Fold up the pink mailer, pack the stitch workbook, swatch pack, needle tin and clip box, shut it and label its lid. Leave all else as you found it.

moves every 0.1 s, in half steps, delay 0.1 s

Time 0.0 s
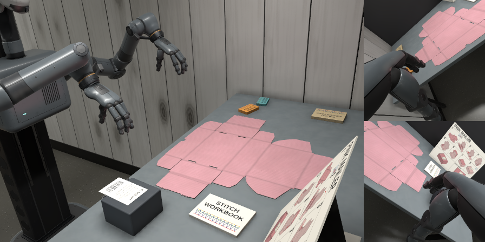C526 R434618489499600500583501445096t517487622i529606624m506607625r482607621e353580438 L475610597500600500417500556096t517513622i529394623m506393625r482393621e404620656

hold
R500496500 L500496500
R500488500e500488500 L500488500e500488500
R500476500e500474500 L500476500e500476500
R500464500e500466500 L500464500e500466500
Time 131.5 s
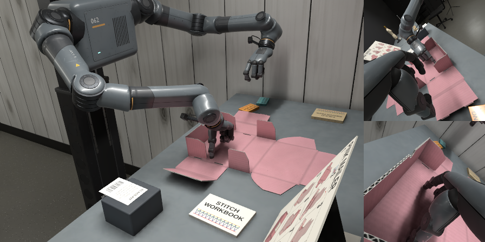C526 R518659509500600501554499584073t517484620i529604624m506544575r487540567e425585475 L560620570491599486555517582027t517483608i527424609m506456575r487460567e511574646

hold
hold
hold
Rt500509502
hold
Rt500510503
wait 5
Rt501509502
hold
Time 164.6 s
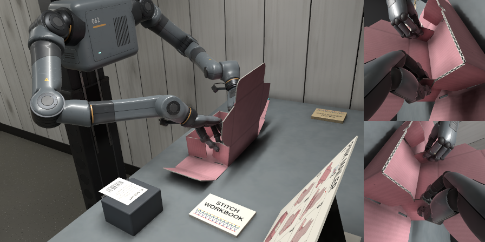C526 R515647489538588471575489565000t517539622i524553624m506555624r487556621e394593469 L543647531541588476531512594001t517461623i524443624m506444624r487444621e496596644

L507500505t500502500i500497500m500497500r500498500
L504494505t500511501i501491500m500490500r499492499
L502484504t500518501i501487500m500487500r498483500
L497466505r499485499
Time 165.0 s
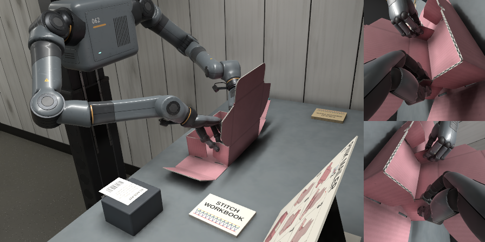C526 R515647489538588471575489565000t517539622i524553624m506555624r487556621e394593469 L544646532541588476531511594012t517467623i525438624m506437624r486439621e497595645

Ri499491496r500499500 L495448507t500508500r499492500
L496440509t500501500r500500499
L499440512502502504500i500499500r500502500
L508446520505504511500
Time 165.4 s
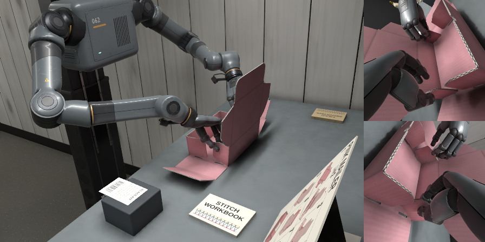C526 R515647489538588471575489565000t517539622i524553624m506555624r487556621e394593469 L543635534540588476531511594031t517478623i526430624m506429624r485428621e499590649

L515454530507508517500
L523462541513512524500
L528470547515516528500
L532472549515516530500
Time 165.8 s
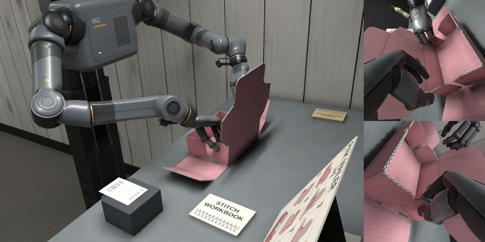C526 R515647489538588471575489565000t517539622i524553624m506555624r487556621e394593469 L546626542526595481536509593031t517477623i526430625m506429624r485429621e505579651

L530472548513516531500
L529472545514514529500
L526476540513514526500
L519482528511510520500
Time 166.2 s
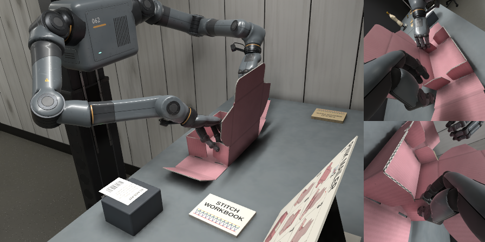C526 R515647489538588471575489565000t517539622i524553624m506555624r487556621e394593469 L552620552504599489545508589031t517477623i526430625m506429624r485429621e511574647

Rt503514495i499490495 L512490518505506513500
L506496509
hold
hold
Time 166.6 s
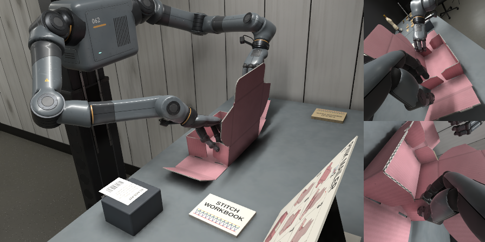C526 R515647489538588471575489565000t517539622i524553624m506555624r487556621e394593469 L554618556496600492548509587031t517477623i526430625m506429624r485429621e512573645

hold
Rr500500501
L498500499
L497498500
Rm500497499r500495498 L496496502
hold
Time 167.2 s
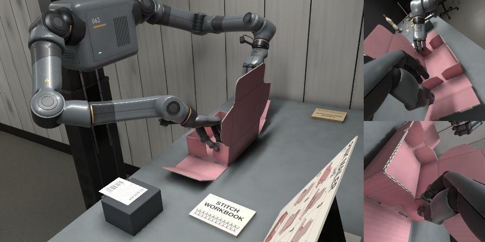C526 R515647489538588471575489565000t517539622i524553624m506555624r487556622e394593469 L553618556496600492548509587031t517477623i526430625m506429624r485429621e512572645

hold
hold
Lt500500501i500499501
Lt500506502i501492502m500507497r500503499
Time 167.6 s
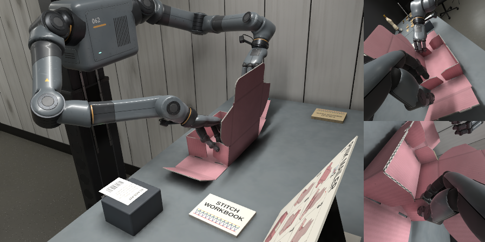C526 R515647489538588471575489565000t517539622i524553624m506554624r487555621e394593469 L553618556496600492548509587031t517477623i526429625m506429624r485429621e512572646

Lt499518502i502480502m500518483r501516490
Lt500529500i503473500m500526465r502530470
Ri499489496r500498499 Lt500529497i503474497m500519457r501526456
Lm500507472r500513461
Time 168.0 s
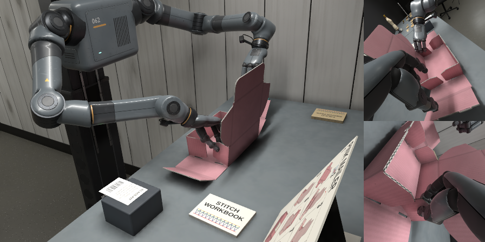C526 R515647489538588471575489565000t517539622i524553624m506554624r487555621e394593469 L553618556496600492548509587059t517504624i528401626m506455591r487458592e512572646

Lm500502488r500501478
Lt500504499m500500495r500501492
Lr500500495
hold
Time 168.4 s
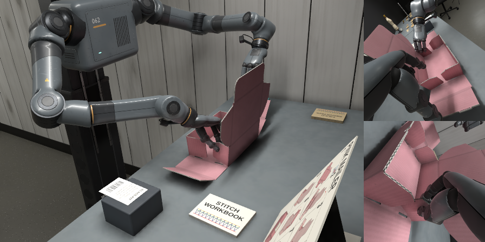C526 R515647489538588471575489565000t517539622i524553624m506554624r487555621e394593469 L553618556496600492548509587070t517513622i529397625m506456576r487460569e512572646

hold
Rt503517494i499487494m500496499 L505504503t500495501i500504500r500500499
Rt504526488i499482491m500493497r500496499 L512510511t500490502i499509501
Rt504528487i498481490 L528516530502502501500t500489501i499510500
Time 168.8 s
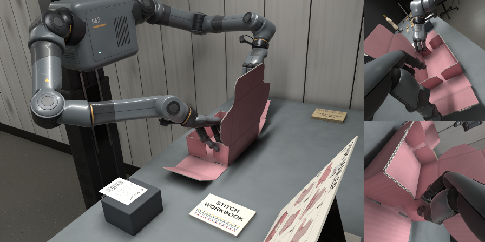C526 R515647489538588471575489565000t517539623i524553624m506554624r487555621e394593469 L554618557496600492548509587062t517508623i528404626m506456575r487460567e512573646

Rt505528486m500493496 L543518550t500488501i499506499
Rr500495498 L554518565500502500500t500488500i500503498
Ri498480490 L557522572500504500500t500488500i500505499
L548536561t500495500i499508500
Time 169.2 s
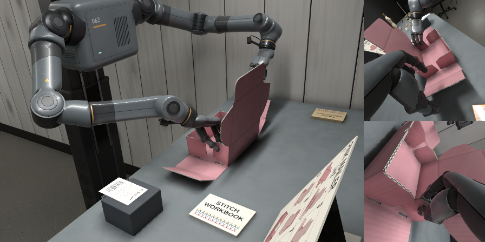C526 R515647489538588471575489565000t517540622i524553624m506554624r487555622e394593469 L565623570495600492550509586043t517494624i527411625m506456575r487460567e512572645

L535552541497502500500t500496500i500503500
L518570520493500503500t500497500i500503500
L502578501492500504500t500499500
L485556480487502508500t500489500i499511499m500500498r500500498
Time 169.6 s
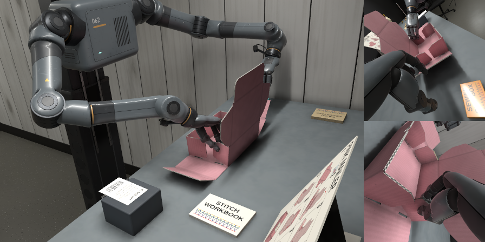C526 R515647489538588471575489565000t517540622i524553624m506554624r487554622e394593469 L569637575492599488550514585037t517490624i527416625m506456575r487460567e512578640

L473524459479502512500t500503500i500499500m500500499r500501500
L461498444474502516500r500500501
L454486433471504517500t500504500i501493500m500500501r500500501
L455484432470504518500t500505500i501490500e494520484
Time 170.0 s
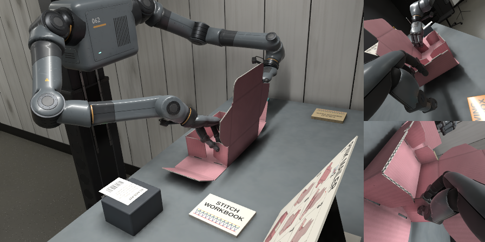C526 R515648489538588471575489565000t517540622i524553624m506554623r487553621e394593469 L561638564481594470549535580037t517491624i527418625m506456574r487460567e510583636

Ri498479489r500498499 L460486438470504518500t500502500i501494500
L465488446473504518500t500506500i501493500
L466492451474506516500i500496499
L469496457474504516500i500495499
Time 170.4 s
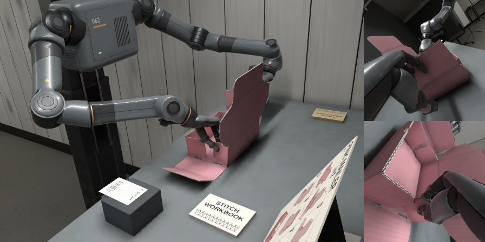C526 R515648489538588471575489565000t517540622i524553624m506554623r487554621e394593469 L554635552470584455546555570044t517494624i527412625m506456575r487460567e509587632

L470502459477504516500
L472506460484504513500
R499506502500502500500 L472506460489502509500i500501500
R499508504 L469506457500502500500t500497500i499506501m500500499r500500499
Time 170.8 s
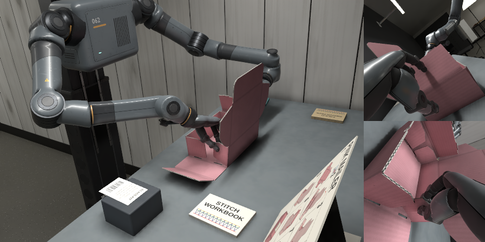C526 R515648489538588471575489565000t517540622i524553624m506554623r487554621e394593469 L547635543460572444541569559048t517497624i528409625m506456575r487460567e508591625

R498510506500502500500 L468506455511502491500t500490500i499513500m500500497r500500497
R497512505500504500500 L471506458521500483500t501479499i498521499e499496519
R497514505500504500500 L477508467528498481500t501477498i498522497m500500497r500500497
Rt504527487i498478488m500494498r500498500 L486508478532498479500t500505500i501493500m500500502r500500502
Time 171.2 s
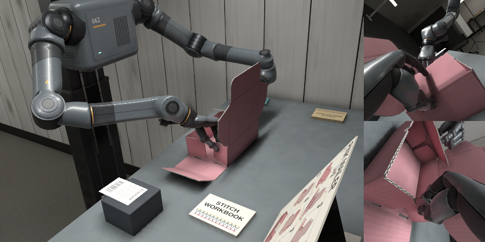C526 R515648490538587469577488563000t517540622i524553624m506553623r487553621e393596471 L540637534467583454548556568026t517485624i526428624m506456572r487460564e507592627

R499512504502502501500 L492508484531500477500t500506500i501488501m500500503
L494510488531500477500t500508500i502482501
L496514492532500479500t500502500i501492500
L499512494531500477500t500499500
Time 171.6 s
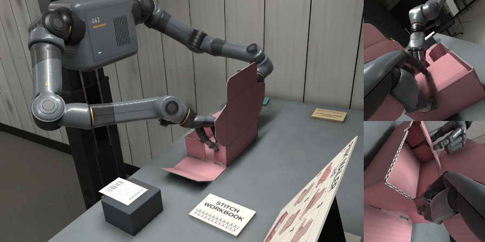C526 R515648490538587469578488562000t517540622i524553624m506553624r487553621e393597472 L539639532482595476555530578040t517491624i527414625m506456575r487460566e509588629

L501512496529500479500i500499500
L501508498519500487500t500498500i500502500
Li500504500
Li500505500
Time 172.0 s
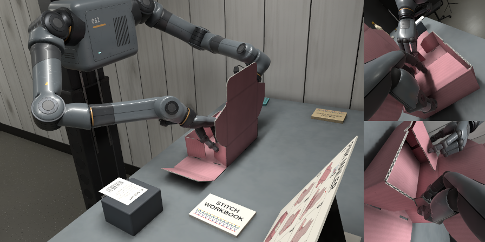C526 R515648490538587469578488562000t517540622i524553624m506553624r487553621e393597472 L539641532492599489557514581039t517489624i527413625m506456575r487460566e511585628

Li500505500
Li500505500
Lt500491499i499512499m500500499r500500499
L503504500505500496500t501478497i498523497m500500497r500500497
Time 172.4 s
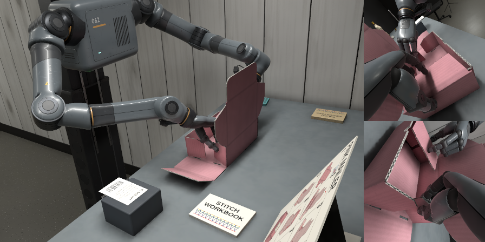C526 R515648490538587469578488562000t517540622i524554624m506553624r487553621e393597472 L539641532492599489557514581035t517489624i527418625m506456575r487460566e511585628

L501510498518500488500t502468493i497531493
Ri498477487 L501514496528500481500t502475494i498523494m500500497r500500497
L497514493531500477500t502476494i499516495m500500497r500500497
Ri498478488m500497499r500495498 L496516492531500477500t501490498i500504499m500500499r500500499
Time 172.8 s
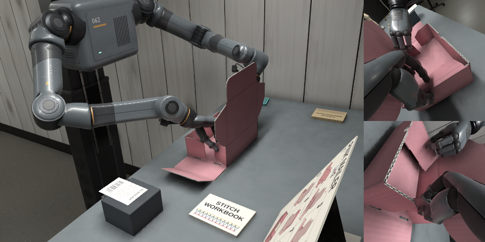C526 R515648490538587469578488562000t517540622i524554624m506553623r487552621e393597472 L540643534504600506557492582010t518475622i525441621m506456571r487460562e513583626

L496518492528500481500t500502500i501496501m500500501r500500501
R499510502 L497520493526502484500i500496501m500500502r500500502
L500522497522502486500
L503516502515500489500t500495501i501496503m500500503r500500503
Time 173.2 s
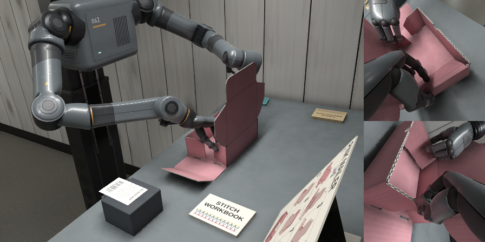C526 R514648490538587469578488562000t517540622i524554624m506553624r487552621e393597472 L540645533517595525555470578015t518479622i525437622m506456572r487460564e515581620

R502510501 L503512507510500492500t500492500i500499502m500500501r500500501
L503510507506500495500t500493500m500500499
L504508505504500498500i500504500r500500499
Ri498477487m500496498r500497499 L504508505503500500500t500495499i499505499r500500499
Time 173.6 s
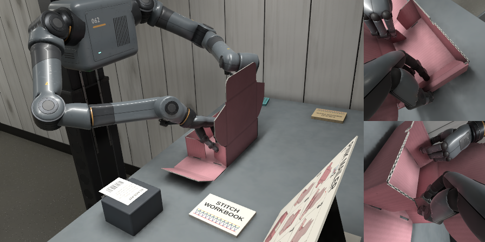C526 R515649490538587469578488562000t517540622i524554624m506553624r487551621e393597472 L540647534521593530554464576012t517474623i525435624m506456572r487460565e515581619

L504508505503500500500t500495499i499506499m500500499r500500498
L504508505503500500500t500494499i499506498m500500499
L504508505504502498500t500494499i499507498
L505508506503502500500m500500499
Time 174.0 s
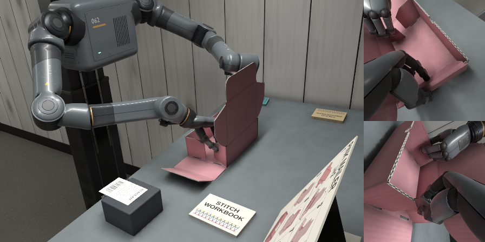C526 R514649490538587469578488562000t517540622i524553624m506553624r487552621e393597472 L541647535521593531553463576010t517473623i525436624m506456571r487460563e515581618

L508508510498500503500t501493499i500508498m500500499
L509506511490500508500t501492499i499509498r500499499
L509502511481500513500i499510497m500500499
L508498510476500517500t501492498i499511496
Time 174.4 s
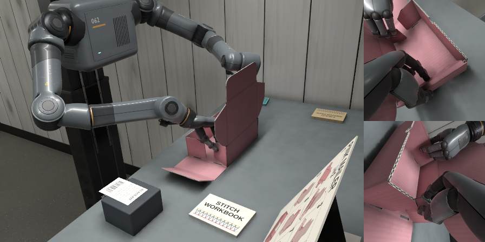C526 R515649490538587469578488562000t517540622i524553624m506553624r487552621e393597472 L541647535518595525555469578008t517471623i525436624m506456570r487459562e515581620

L508496510473500520500t501491498i499514496m500500499r500500499e495500531
L506494509476502517500t501491498i499514496m500500499
L507494507482502512500t501490497i499515495
L504498505493500507500t501489497i498517494m500500499r500500499
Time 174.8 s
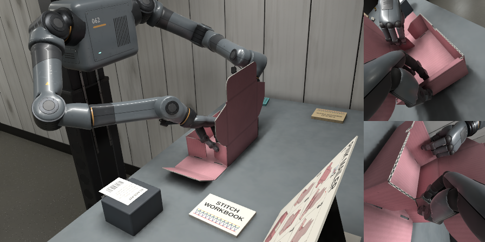C526 R515648491538587469578488562000t517540622i524553624m506553624r487552622e393597472 L542646536506600507558491581005t517468622i525438624m506456569r487459561e514582626

Lt501488497i498518493m500500499
Lt502488496i499519492
L503500502496500502500t502486496i498520492m500500499
L503500502494500505500t502485495i498521491m500500499r500499499
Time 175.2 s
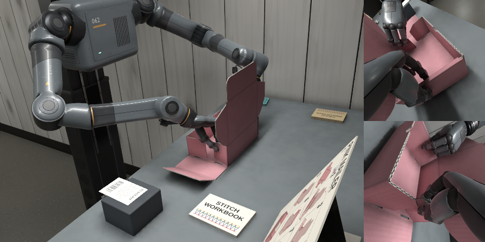C526 R515648491538587469578488562000t517540622i524553624m506553624r487553622e393597472 L542646537503600504557495582004t517467622i525438624m506456568r487459560e513583628

L502502504494502505500t502484495i498522491
L500502503t502483495i498523490m500500499
Lt503482494i498524489m500500499r500500499
Rr500495498 Lt503481493i498525488
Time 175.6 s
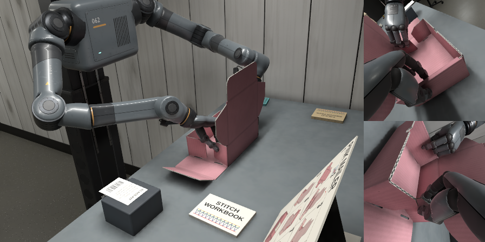C526 R515649491538587469578488562000t517540622i524553624m506554624r487553622e393597472 L542646537501600501558498582003t517467623i525439624m506456567r487458559e513583628

Lt503479493i498526488m500500499r500500499
Li498527487r500500499
Lt504478492i498528486m500500499
Lt504477491i498529485
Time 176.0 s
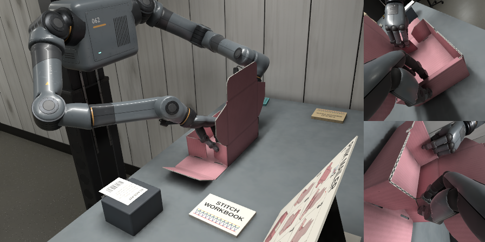C526 R515649491538587469578488562000t517540622i524553624m506554624r487553622e393597472 L542646537501600501558498582003t517467623i525439624m506456566r487458558e513583628

L502498501499500502500t504476491m500499499r500499499
L502498501498500503500t504475490i498530484m500499499
L502496501497502505500t504474489i497531483m500500499
L502496501495502504500
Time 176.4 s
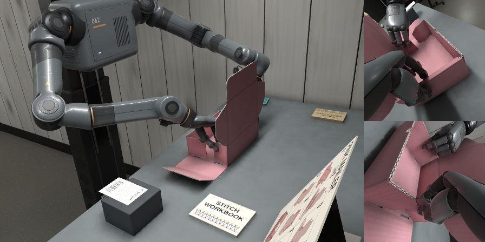C526 R515648491538587469578488562000t517540622i524553624m506554624r487553622e393597472 L542645537499600500558500582002t517466623i525440624m506455565r486457557e513583628

L500496503
L500498503499500502500
L500498500502500501500
L500500497505502496500
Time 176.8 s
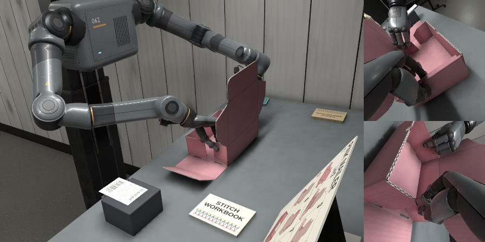C526 R515648491538587469578488562000t517540622i524553624m506554624r487553622e393597472 L542645537499600498557502582000t516464622i524445623m506456564r486457557e512583629

R498510499 L500502497510502492500
L501502496512500494500t505475490i498526486m500499499r500500499
L500502497508500496500
L498504499500502500500
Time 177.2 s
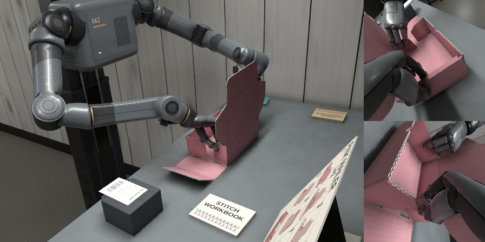C526 R515648491538587469578488562000t517540622i524553624m506554624r487553622e393597472 L542645537503600505557494582000t516464622i524445623m506455564r486457557e513582628

L500502500496502502500
L501500498495502504500
L501500498495500504500
hold
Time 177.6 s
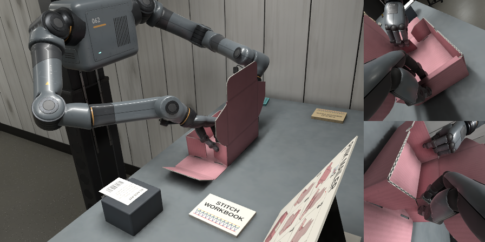C526 R515648491538587469578488562000t517540622i524553624m506554624r487553622e393597472 L542645537502600502558497582000t517465622i524445623m506455563r486457556e513583628

hold
Rt505526487i498477487r500494497
hold
L498504499
L498508499
L500512497
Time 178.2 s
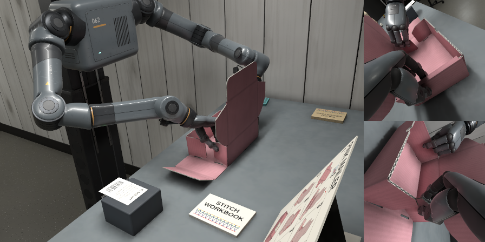C526 R515649491538587469578488562000t517540622i524553624m506554624r487553621e393597472 L542646537501600502557498582000t517465622i524445623m506455563r486457556e513583628

L501516498
L500520500
L500526500
L500532500
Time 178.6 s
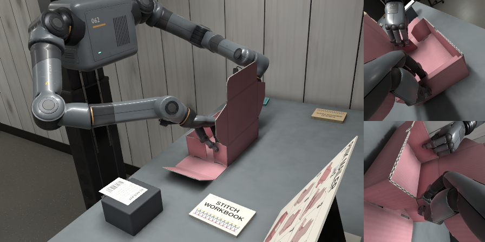C526 R514649491538587469578488562000t517540622i524553624m506554624r487553622e393597472 L542646537502600501557498582000t517465622i524446623m506455563r486457556e512584628

L500534500t504473488i498523487
L500536500
R504508498502500501500 L502538501
L502538501
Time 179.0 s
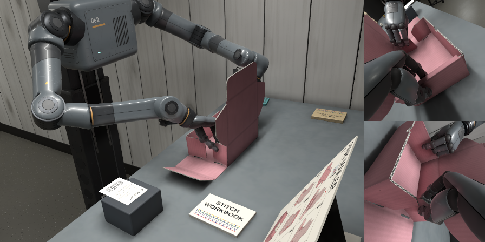C526 R514649491538587469578488562000t517540622i524553624m506554624r487553622e393597472 L542647537502600501557498582000t517465622i524446622m506455563r486457556e512584627

L502538501
hold
L502538501
hold
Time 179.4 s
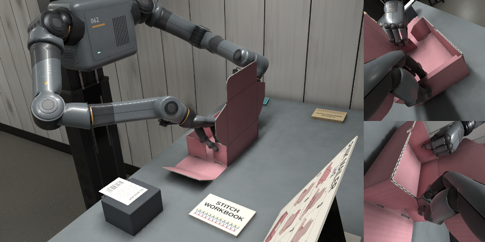C526 R514649491538587469577488562000t517540622i524553624m506554624r487553622e393597472 L542647537502600501557498582000t516466622i524447622m506455563r486457556e512584627

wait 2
L503534502
Rt506526488 L503532502
L503528502t504474490i499518491
L503526502t503478492i499514494
L503522502t502485495i499509496
L503518502t501495499i500503499
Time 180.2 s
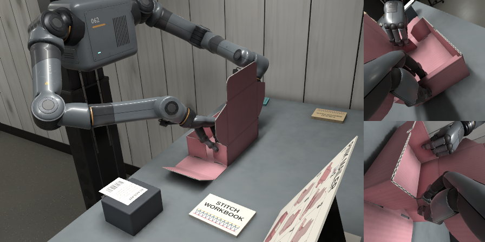C526 R514649491538587469577488562000t517540622i524553624m506554624r487553622e393597472 L542647537502600501557498582000t516466623i524447622m506455563r486457556e512584627

L503516502t500501500i500501500
L503512502t500501500i500500499
R500508497t504520492i499482491m500497499r500496498 L503502502
R498508496t501507498i500494498m500499500r500499499 L503490502i500500499
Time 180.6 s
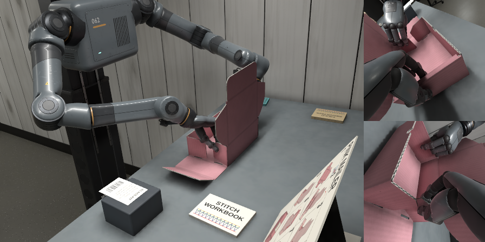C526 R515649491538587469577488562000t517540622i524553624m506554624r487553621e393597472 L542648537501600501558498582002t516469623i524445622m506454563r486457556e512584627

R497508493t500499500i500501500m500501500r500501500 L502474501t500503500i500497500
R496506492t500499500i500501500m500501500r500501500 L502454501499502502500t500510500i501487502m500501505r500502504
R496506492t500501500i500499500r500499500 L498440496t500505500i501490502m500502507r500501505
R493504493t501500500i500500499r500499500 L485444482500502503500t500508501i501487502m500502507r500501505
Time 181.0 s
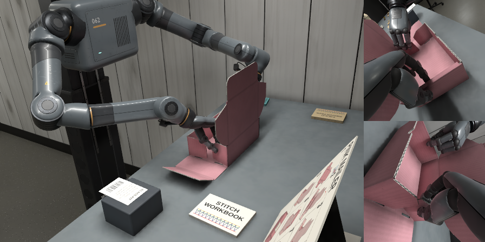C526 R514649490538587469578488562001t517537623i524554624m506555624r487555622e393597472 L542640537501600501558499581011t516474623i525437623m506455566r487458558e513582629

R493502493t501498500i500503500m500503500r500502500 L469458471t500510501i501488501m500500506r500501505
R493500493t500492500i501510500m500510500r499507499 L453482459m500500505r500501505
R495498494t500496500i500505501m500505500r499506498 L446504455499500502500t501506500r500501504
R495492494t500492500i501508500m500507500r499511499 L456530465
